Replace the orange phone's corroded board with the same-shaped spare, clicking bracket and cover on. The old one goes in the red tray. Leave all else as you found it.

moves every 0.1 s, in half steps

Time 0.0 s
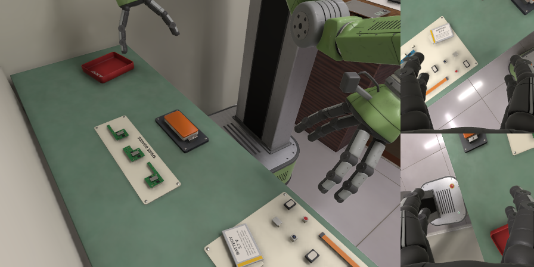C542 R463586435530591471407521469126t518426647i518574647m482574647r482426647e492557507 L550590332444582492502511599126t518574647i518426647m482426647r482574647e564562407

R501498502 L501498502
hold
hold
R500500503
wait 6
B499505506
B498516521
L503500500 B496530538
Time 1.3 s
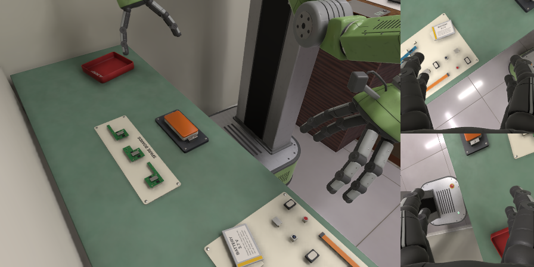C542 R466586431531591472408521467126t518426647i518574647m482574647r482426647e493557503 L555589331445583490499511599126t518574647i518426647m482426647r482574647e568562405

B494539549
B494541551
B495534543
B497520526
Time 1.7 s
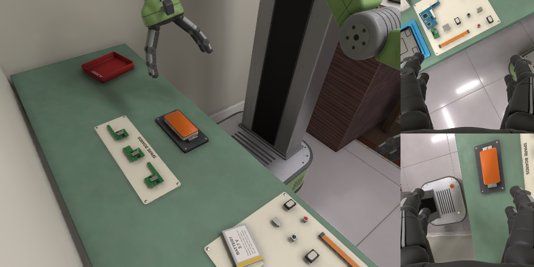C542 R488586405534591477414521454126t518426647i518574647m482574647r482426647e502557482 L591591319446582483485510598126t518574647i518426647m482426647r482574647e591562396

hold
hold
hold
hold
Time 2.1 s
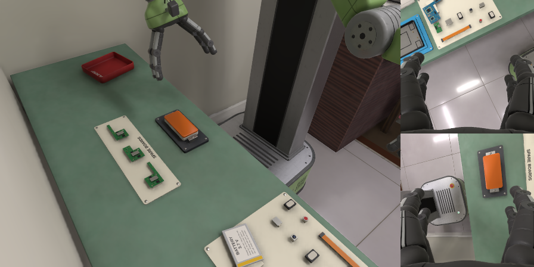C542 R487586406535591477414521453126t518426647i518574647m482574647r482426647e503557481 L592589321447583482484511598126t518574647i518426647m482426647r482574647e592562396

hold
hold
hold
hold
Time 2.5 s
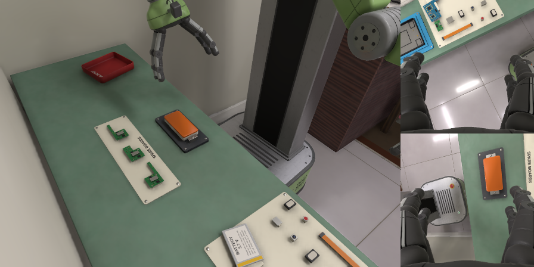C542 R489586404534591478414521453126t518426647i518574647m482574647r482426647e503557481 L593591319446582482483510598126t518574647i518426647m482426647r482574647e593562396

hold
hold
R497500508487470515500t500505500i500495500m500495500r500505500 L484500508500504500500t500495500i500505500m500505500r500495500
R492502515474440530500t500510500i500490500m500490500r500510500 L460500514500510500500t500489500i500511500m500511500r500489500
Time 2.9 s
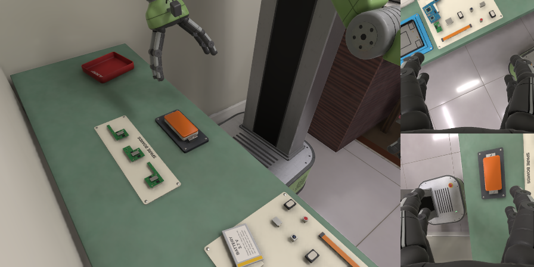C542 R488586405533592477418515444126t518427647i518573647m482572647r482428647e504557482 L591590320446583483485510598126t518573647i518427647m482427647r482573647e592562396

R485502520469422537500t500511500i500489500m500489500r500511500 L434498524502516499500t500488500i500512500m500512500r500488500
R482504524467414542500t500510500i500489500m500489500r500511500 L415496531502520499500t500490500i500511500m500511500r500489500
R482504524470410545500t500507500i500489500m500489500r500511500 L404498536502522499500t500493500i500511500m500511500r500489500
R484504523474408548500t500506500i500489500m500489500r500511500 L401500537502524499500t500495500i500511500m500511500r500489500
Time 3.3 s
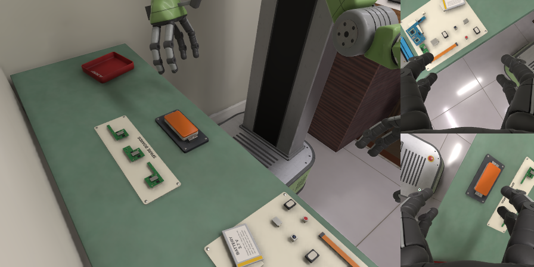C542 R484587410520594471469478407102t518441647i518558647m482558647r482442647e508558489 L574590326445583492499509600101t518559647i518442647m482442647r482558647e586563401

R486504522477408550500t500505500i500489500m500489500r500511500e524494537 L403500538504524500500t500495500i500511500m500511500r500489500e485506511
R486504522480408551500t500506499i500489499m500489499r500511499e523492540 L403500543504526500500t500494500i500511500m500511500r500489500
R486504522484410551500t500507500i500489495m500489495r500511495e513498523 L405500547503526501500t500493500i500504500m500504500r500496500e476498524
R484504523490410553500t500508500i500488490m500488490r500511490e521498536 L406500550503524501500t500492500i500504500m500504500r500496500e489498514
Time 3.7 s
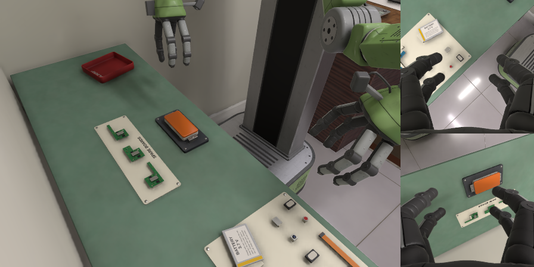C542 R480588414506594466546467417080t518448647i518544646m482544646r482456646e513557497 L552591336446584504518507598081t518551647i518454647m482454647r482546647e580564405

R484506523492410554500t500509498i500488485m500488485r500512485e522502538 L407498552502526499500t500491500i500503500m500503500r500497500e482504517
R485504520495410555500t500509494i500496493m500496493r500504493e520516533 L408500554502526499500t500499500i500507500m500507500r500493500e483502515
R485504520500410557500t500509491i500497493m500497493r500504493e517520532 L408500554503526501500t500487499i500526496m500526496r500474496
R486504522505412557500t500508490i500499497m500499497 L410498557503526501500t500499500i500501500m500501500r500499500
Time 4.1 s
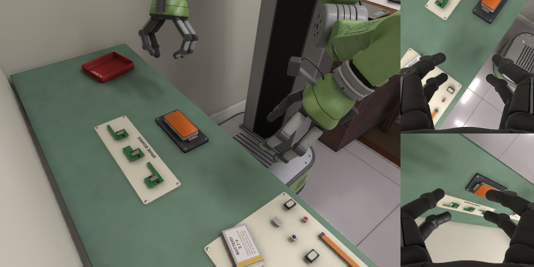C542 R476589418491592461595497470058t518460641i518534634m482534634r482466634e518559505 L532591347449585516537505593064t518544647i518463646m482463646r482537646e576565408

R486504522507412558500t500504494 L413498560504526500500t500499500
R486504522510412559500t500503495r500500499 L417500563504526500500
R485506520513414562500t500503496 L418500565503526501500i500494500m500494500r500506500
R485506520518416562500t500503499i500497499m500497499r500502499 L423498567503526501500
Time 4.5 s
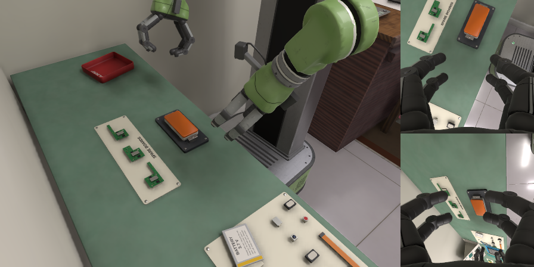C542 R473590422477588457584540536050t518466633i518532631m482532631r482468631e522559513 L513591361454585528555502584068t518542647i518459647m482459647r482541647e572566409

R486506522522418562500t500504501i500493498m500493498r500507498 L433498560503524501500
R486504522525420563500t500500499i500501500m500501500r500499500 L446500549503520501500e483496497
R485504520528420564500t500500497r500498501 L461500536503514501500
R485506520530422565500i500504501m500504501 L476498524503508501500
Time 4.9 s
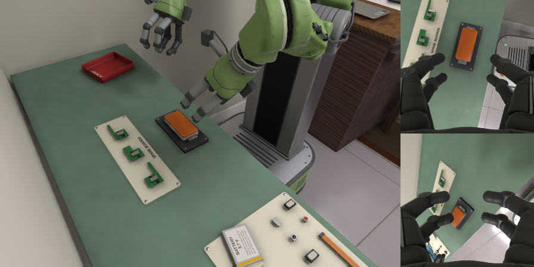C542 R469591427463581455521554581047t518468632i518531630m482531630r482470630e526556522 L500591373460584536567500574069t518542647i518458647m482458647r482542647e568566408

R483506521535424565500t500500499 L487498515
R483506521537428566500 L494498507500502500500
R487504519537436560500
R488504517535446552500
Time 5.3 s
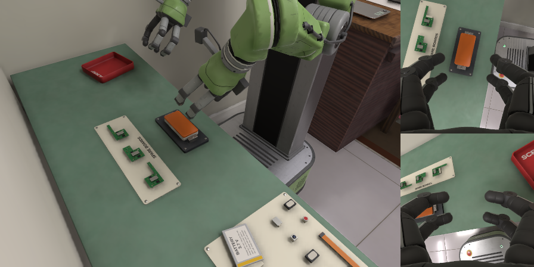C542 R465592431451573453453524585048t518468631i518532631m482532631r482469631e529555529 L498591375461584537569500573069t518542647i518458647m482458647r482542647e567566408

R492504512527460538500
R495502509516476526500 L500500500
R497500504508490512500
Re499556494
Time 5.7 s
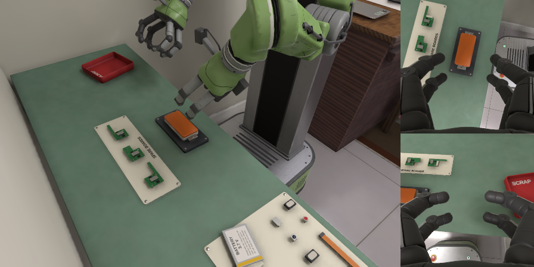C542 R463593433446569452434500575048t518468631i518532631m482532631r482469631e530555532 L498592375461584537569500573069t518542647i518458647m482458647r482542647e567566408

R501498502500500500500
R501498502
hold
hold
hold
L503498501
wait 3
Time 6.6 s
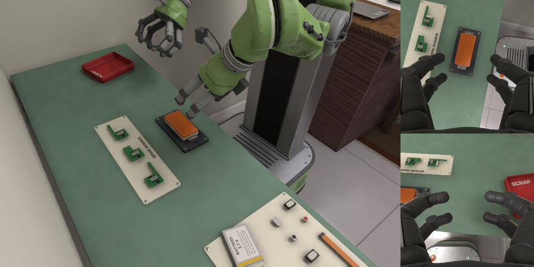C542 R463593433446569452434500575048t518468631i518532631m482532631r482469631e530555532 L499591375461584537569500573069t518542647i518458647m482458647r482542647e567566408

Rt500505500i500494500m500494500r500505500 L496504506495502498500t500495500i500505500m500505500r500495500
Rt500510500i500490500m500490500 L492508512489506492500
Ri500495500m500495500r500505500 L487514519484508485500t500495500i500505500m500505500r500495500
Rt500504500i500495500m500495500r500505500 L483518525478508481500t500495500i500505500m500505500r500495500
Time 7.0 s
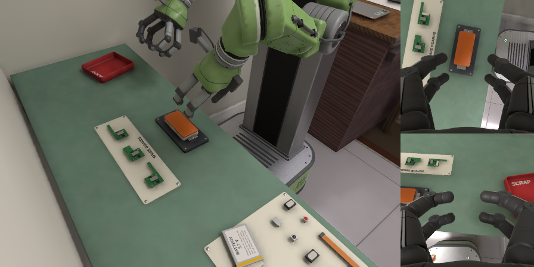C542 R463593433446569452434500575033t518476631i518525631m482525631r482473631e530555532 L497594377467589532571501570060t518538647i518462647m482462647r482538647e566566409

Rt500501500i500497500m500497500r500505500 L480520527475510479500t500496499i500505499m500505499r500495499
Rt500501500 L480520527474512477500t500486497i500519496m500519496r500481496
Rt500497500i500499500m500499500r500501500 L480522527474512477500t500498500i500503500m500503500r500497500
Rt500501498i500494498m500494498r500506498 L482526528475510479500t500502501i500498501m500498501r500502501
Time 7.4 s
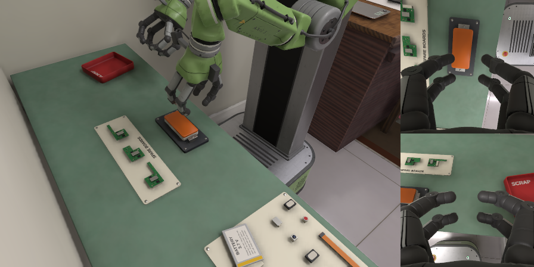C542 R463593433446569452434500575029t518477631i518522631m482522631r482477631e530555532 L493599382486598516577501564037t518528645i518474645m482474645r482526645e562565412

Rt500501500i500499500m500499500r500501500 L483530525475510481500
Rt500503499i500496499m500496499r500504499 L484534523479510483500
Rt500501501i500502501m500502501r500498501 L490542516486506489500r500502500
L495548509493502494500i500499500m500499500
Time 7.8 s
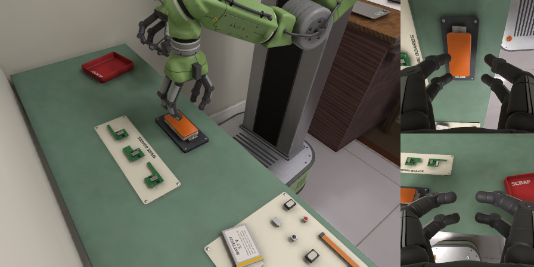C542 R463593433446569452434500575025t518479630i518519630m482519630r482480630e530555532 L490607387499600501581500558050t518533647i518467647m482467647r482533647e558566415

Rr500498501 L499540503
L500526500
L502514499
L503508501
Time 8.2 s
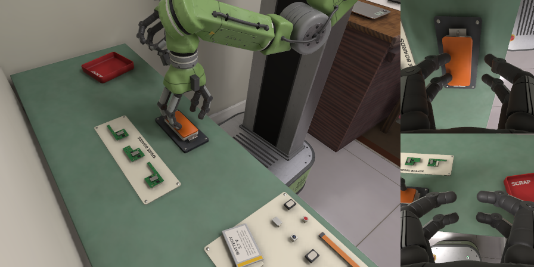C542 R463593433446569452434500575027t518478631i518521631m482521631r482479631e530555532 L490614387500600500581500558051t518533647i518467647m482467647r482533646e559568415

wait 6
R503498501
hold
R502500499
R502500499
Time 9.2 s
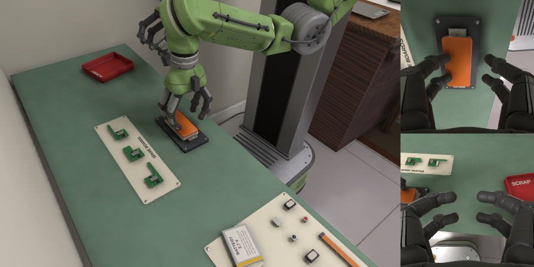C542 R463593433446569452434500575027t518478631i518521631m482521631r482478631e530555532 L490614387500600500581500558051t518533647i518467646m482467646r482533646e559569415

L499500498
L492500493
L483502488
L484508490
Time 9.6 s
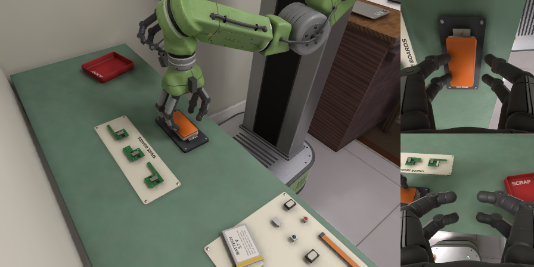C542 R463593433446569452434500575027t518478631i518521631m482521631r482478631e530556532 L488614386500600500581500558050t518533647i518467646m482467646r482533646e557568414

L490512493
L497512499
L500506500
hold
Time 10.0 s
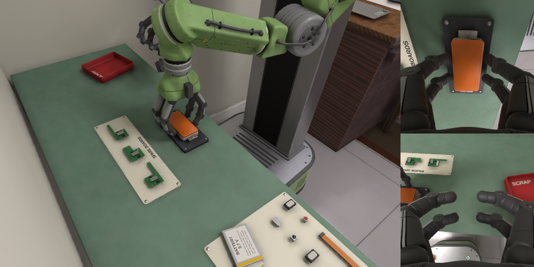C542 R463593433446569452434500575027t518478631i518521631m482521631r482478631e530555532 L486617385500600500581500558051t518533647i518467646m482467646r482533646e556569414

hold
hold
Lt500497500i500503500m500503500r500497500
Lt500494500i500505500m500505500r500495500
hold
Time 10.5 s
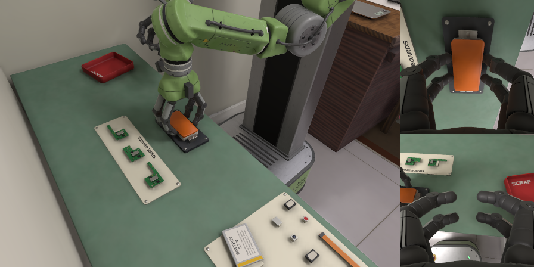C542 R463593433446569452434500575027t518478631i518521631m482521631r482478631e530556532 L486617385500600500581500558044t518530647i518470647m482470647r482531647e556569414

Lt500494500i500505500m500505500r500495500
Lt500500499i500499500m500499500r500499500
Lt500488497i500517496m500516496r500484496
Lt500476491i500533487m500533487r500468487
Lt500468486i500544478m500544478r500457479
Li500543479m500542479r500459480
Li500542480m500542480
Lt500470487
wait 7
L502496499
L502488499
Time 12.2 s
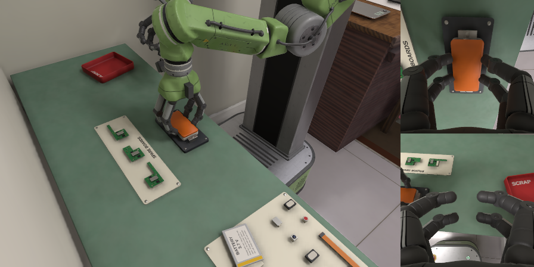C542 R463593433446569452434500575027t518478631i518521631m482521631r482478631e530556532 L486617385500600500581500558039t518527646i518472646m482472646r482527646e556569414

L500478500
L500474500
L503478501
L504490500
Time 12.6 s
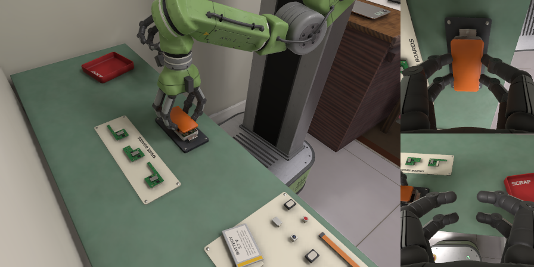C542 R463593433446569452434500575027t518478631i518521631m482521631r482478631e530555532 L486613385500600500581500558039t518527646i518472646m482472646r482527646e556568414

L502494499
hold
L501500502
hold
hold
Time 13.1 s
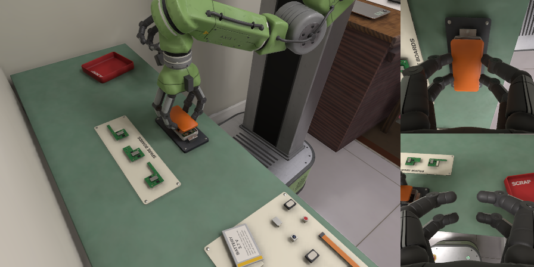C542 R463593433446569452434500575027t518478631i518521631m482521631r482478631e530556532 L486612385500600500581500558039t518527646i518472646m482472646r482527646e555568413

R509502487505500496500e483520483 L502478499t500473489i500539482m500539482r500463483
R516508468510502489500e466536461 L506458493501498502500t500476491i500534486m500534486r500468487
R525514449515502480500e453542432 L523456465508496507500t500479493i500531489m500530489r500471490
R531516435519504475500e449534405 L541464432515494513500t500481494i500528490m500527490r500474491
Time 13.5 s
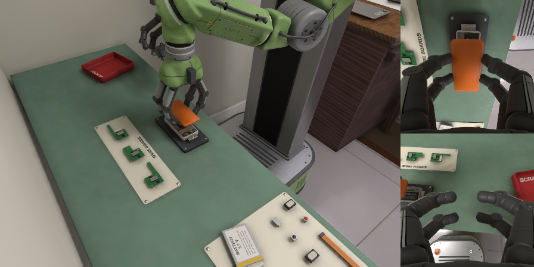C542 R466595427452577457434501576027t518478631i518521631m482521631r482478631e523562524 L488605382497600502580501559039t518527646i518472646m482472646r482527646e556565412

R538516425522504472500e450516389 L554472413521494517500t500483494i500526491m500525491r500476492e513496485
R539518422524504471500 L558478407522492519500t500484495i500524492m500524492r500477492
R538520425524504471500 L560482406522492519500i500523493m500523493r500478493
R536518426521504470500 L560482406521492517500t500485495i500522493m500522493r500479493
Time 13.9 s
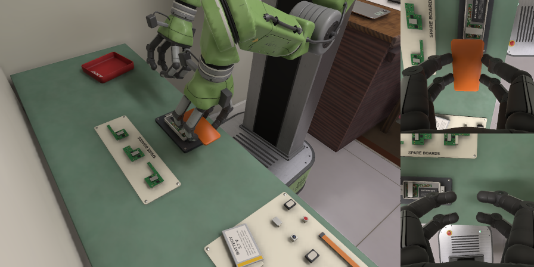C542 R475600410468591474437500578027t518478631i518521631m482521631r482478631e514563498 L500600362483597518577502564040t518527646i518472646m482472646r482528646e561564404

R538518425521504470500 L560482406521492517500t500485496m500521494r500480494
R537518428521504470500 L559482409519492518500i500521494
R533518434520504473500 L555484415518492516500
R529516440518502476500 L549484424518492514500t500485496
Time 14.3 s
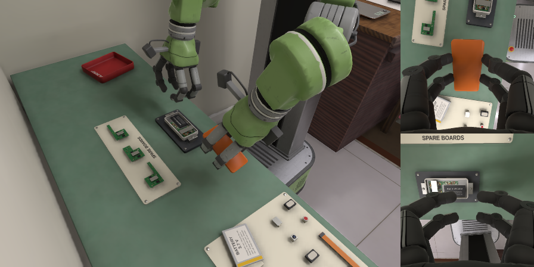C542 R483604394488599491440500580027t518478631i518521631m482521631r482478631e508559473 L512597342469589532573501569040t518528646i518472646m482472646r482528646e563558390

R525512453513502481500 L538486440512494512500m500520494r500481494
R518508467508502485500 L527490459509496509500
R509504482505502491500 L516492477504498505500t500486496i500520494
R505500491502500495500 L508494489501498502500
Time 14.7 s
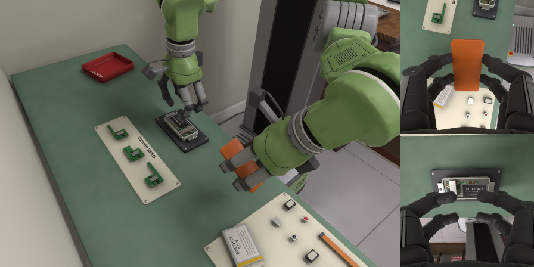C542 R487607386498600499441500581027t518478631i518521631m482521631r482478631e505555461 L518595332461584538570500571040t518528646i518472646m482472646r482528646e565554381

L504496498
R501500502500500500500
hold
hold
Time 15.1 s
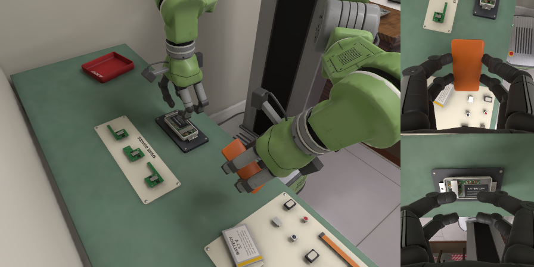C542 R488607385500600500441500581027t518478631i518521631m482521631r482478631e505554460 L519594331461584538570500572040t518528646i518472646m482472646r482528646e565554380

hold
hold
R499498503
L500498504
R500498504
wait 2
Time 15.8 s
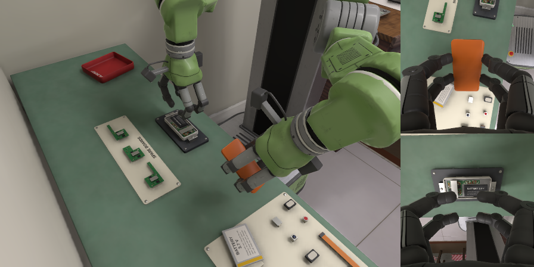C542 R488607386500600500441500581027t518478631i518521631m482521631r482478631e505554460 L519594331461584538570500572040t518528646i518472646m482472646r482528646e565554380

hold
R504514489t500502500i500499500m500499500r500501500
R509532476t500504498i500495498m500495498r500505498
R512542473499498498500t500503500i500498500m500498500r500502500
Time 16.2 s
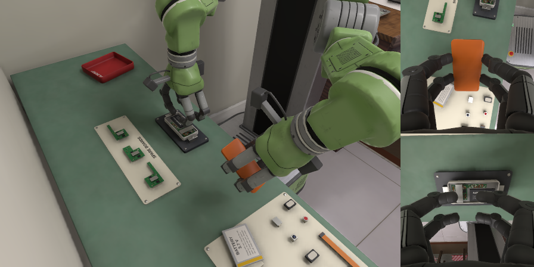C542 R489612382500600501441500581022t518481630i518519630m482519630r482481630e505555458 L519594331461584538570500572040t518528646i518472646m482472646r482528646e565554380

R511544477t500502499i500497499m500497499r500503499
R506536489t500504498i500494497m500494497r500506497
R502524499t500499500i500499500m500499500r500501500
R502514504t500502500i500495499m500495499r500505499
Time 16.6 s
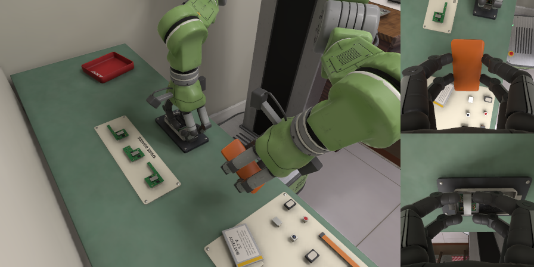C542 R490619379501600500440500580017t518483629i518515629m482515629r482484629e505556455 L519594331461584538570500572040t518528646i518472646m482472646r482528646e565554380

R502508504498500501500t500498501i500503502m500503502r500497502
Rt500499501i500503502m500503502
hold
hold
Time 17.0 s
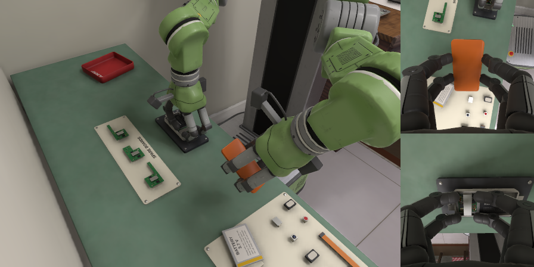C542 R490620379500600500440500580019t518483630i518517630m482517630r482482630e505557455 L519594331461584538570500572040t518528646i518472646m482472646r482528646e565554380

Rt500499501i500502501m500502501r500498501
Rt500503501i500498501m500499501r500502501
R499500503t500505501i500496501m500496501r500504501
hold
R499500503t500504500i500495500m500495500r500505500
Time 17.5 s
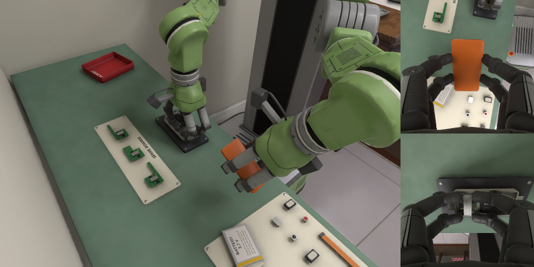C542 R490619379500600500440500580011t518487631i518514631m482514631r482486631e505557455 L519594331461584538570500572040t518528646i518472646m482472646r482528646e565554380

Rt500503500i500495500m500495500r500505500
Rt500503500i500495500m500495500r500505500
Rt500498500i500501500m500500501r500505500
Rt500502498i500494497m500495497r500505497
hold
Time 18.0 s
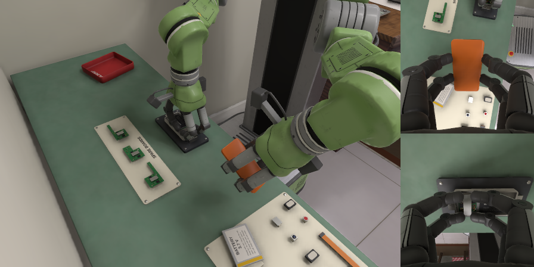C542 R490619379500600500441500580007t518489630i518512631m482512631r482489631e505557455 L519594331461584538570500572040t518528646i518472646m482472646r482528646e565554380

Ri500494497
R501498502
Ri500494497m500494497r500506497
Rt500503498i500493496m500493496r500507496
Ri500492496m500492496r500508496
Rt500504497i500491495m500492495r500509495
Rm500491495
Rt500505497i500490494m500490494r500510494
Rt500506497i500489494m500489494r500511494
Rt500506496i500488493m500488493r500512493
Rt500507496i500487493
Ri500486492m500487492r500513492
hold
Rt500508495i500485491m500485491r500515491
hold
R501490502t500509494i500483490m500484490r500516490
R501478502t500510494i500483489m500483489r500517489
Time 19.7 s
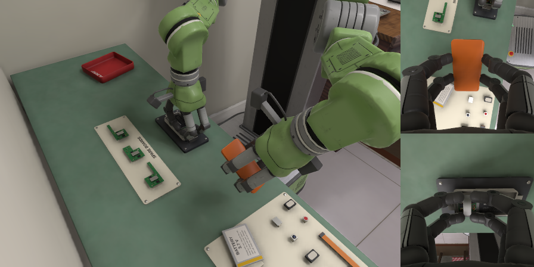C542 R490619379500600500441500580007t518489630i518512631m482511631r482488631e505557455 L519594331461584538570500572040t518528646i518472646m482472646r482528646e565554380

R499468503
R494466501t500511493i500482488m500482488r500519488
R469474481t500511492i500481487m500481487r500519487e497494493 Le499488498
R445486462
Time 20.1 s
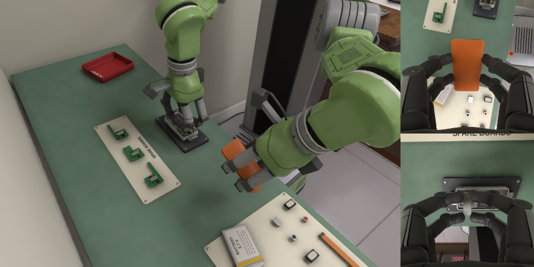C542 R487612377500600499440501580007t518489630i518512631m482511631r482488631e504555453 L519594331461584538570500572040t518528646i518472646m482472646r482528646e566553381

R438506456t500512491i500479486m500480486r500521486
R447526463
R469542481
R490548498
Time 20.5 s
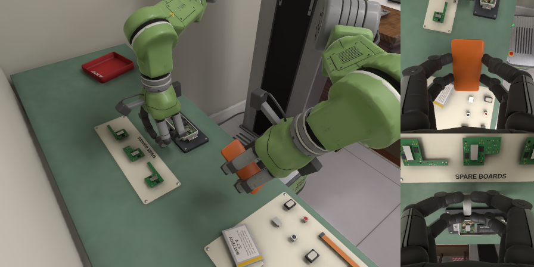C542 R476617369501600501440500580007t518489630i518512631m482511631r482488631e498551443 L519595331461584538570500572040t518528646i518472646m482472646r482528646e566553381

R500538504
R502524504 L502496504
R501512502
R501508502
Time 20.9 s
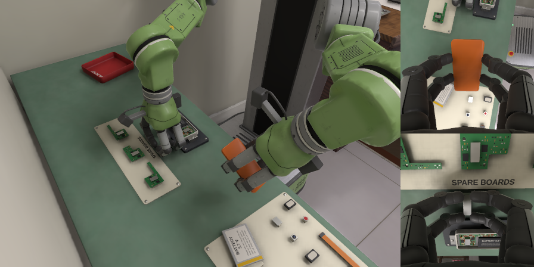C542 R476624370500600500440500580007t518489630i518512631m482511631r482488631e498552443 L519594331461584538570501572040t518528646i518472646m482472646r482528646e566552381

hold
R502502504
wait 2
Rt500507496i500489494m500489494r500511494
Rt500500499i500499500m500499500r500501500
Rt500499500i500501500m500501500r500499500
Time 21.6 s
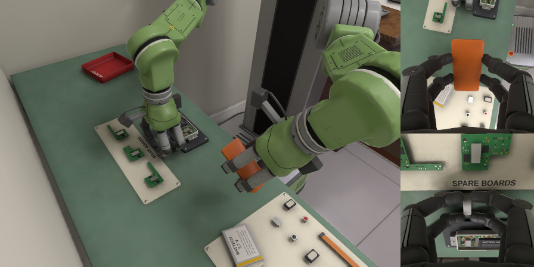C542 R476624369500600500441500580007t518489630i518511631m482511631r482488631e498552443 L519594331461584538570500572040t518528646i518472646m482472646r482528646e566552381

Rt500498500i500502500m500502500r500498500
Rt500497500i500503500m500503500r500497500
Ri500503500m500503500r500497500
hold
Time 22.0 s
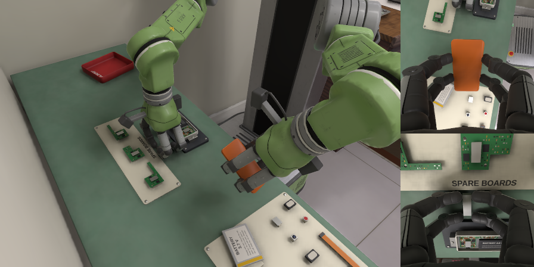C542 R476624369500600500440500580013t518486630i518515631m482514631r482485631e498552443 L519594331461584538570500572040t518528646i518472646m482472646r482528646e566552381

hold
R499486503
R499468503
R504454505496500506500t500499501
R511450510490500516500
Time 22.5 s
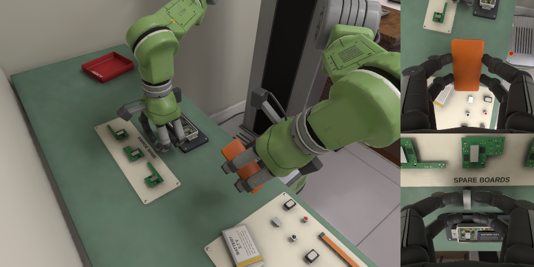C542 R477619370498600499440500580014t518485630i518515631m482515631r482485631e499552445 L519594331461584538570500572040t518528646i518472646m482472646r482528646e566552381

R518456514482500524500
R521470517480500527500 L502496504500500500500
R522484519479500530500
R521490517477500531500
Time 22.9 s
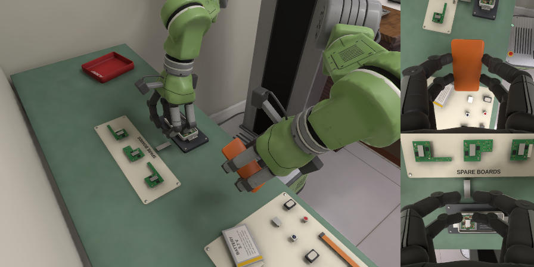C542 R480611372479596484440500580015t518484631i518515631m482515631r482485631e507560458 L519594331461584538570500572040t518528646i518472646m482472646r482528646e566552381

R520492515477500531500
R521494517479500530500
R521496517479500530500 L499498503
R518500516480500529500
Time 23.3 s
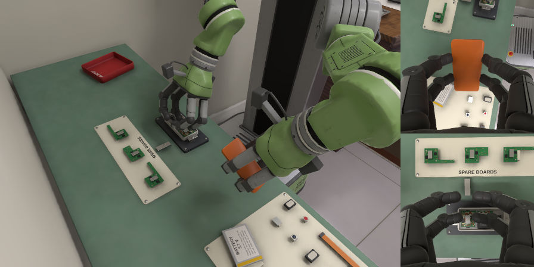C542 R484610375458585468440500580015t518484631i518515631m482515631r482485631e513566471 L519594331461584538570500572040t518528646i518472646m482472646r482528646e565552380

R515506513483500525500
R511518510486500518500
R508524507492500511500
R504524505
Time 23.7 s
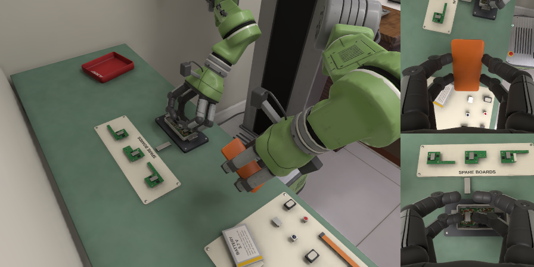C542 R486613377447575460440500580015t518484631i518515631m482515631r482485631e515570478 L519594331461584538570500572040t518528646i518472646m482472646r482528646e565552380

R501518502
R499512503
hold
hold
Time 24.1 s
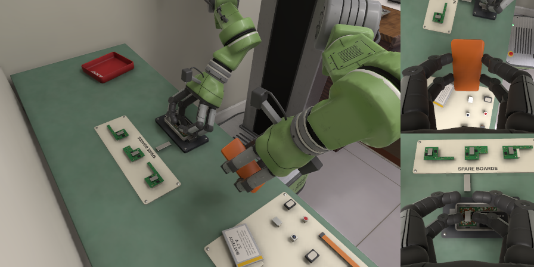C542 R486616377446574460440500580015t518484631i518515631m482515631r482485631e515571479 L519594331461584538570500572040t518528646i518472646m482472646r482528646e565552380

Rt500503500i500497500m500497500r500503500
Rt500506500i500495500m500495500r500505500
Ri500495500m500495500
Rt500504500i500495500m500495500r500505500
Rt500504500i500495500m500495500r500505500
